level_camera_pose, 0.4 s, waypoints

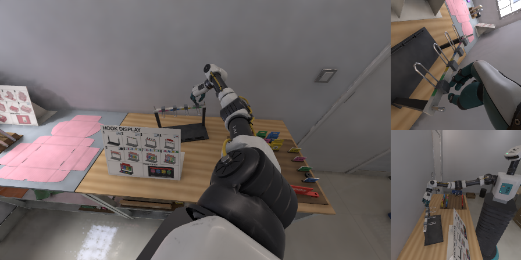R 14 494 743, -7 92 37, -98 0 -18, 12, tips 15 33 125, 24 60 126, 6 60 126, -10 40 66, -21 39 59. Base. Head -56 46. Camera 732, 0 72 69, 100 0 0
R504623436493592537402500482012t500500500i500500500m500500500r500500500l500500500 B500500500 E500500

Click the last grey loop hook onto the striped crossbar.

R504624436493592538402500482000t500504500i500495500m500496500r500501500
